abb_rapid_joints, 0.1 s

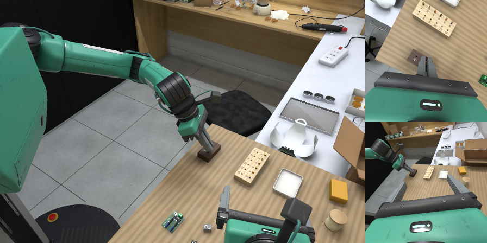R joints 44 48 -15 96 -72 77 -41, 636 -282 217, 30 88 -38, 95 -33 -1, 110. L joints 62 23 -63 110 -135 93 50, 603 14 48, 46 -18 -87, -37 -93 0, 5. Torso joints 565. Camera 475 -535 640, 7 75 -66, 99 -10 -1
T_ROB_R: MoveAbsJ [43.7,47.5,-14.5,96.5,-72.1,76.7,-41.3], vmax, fine, tool0;
T_ROB_R: g_MoveTo 110.0;
T_ROB_L: MoveAbsJ [61.5,22.6,-63.4,109.5,-135.4,92.8,49.9], vmax, fine, tool0;
T_ROB_L: g_MoveTo 5.4;
Set_torso [564.6];

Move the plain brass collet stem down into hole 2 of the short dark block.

T_ROB_L: MoveAbsJ [61.4,22.7,-63.5,109.5,-135.6,92.6,49.9], vmax, fine, tool0;
T_ROB_L: g_MoveTo 5.9;
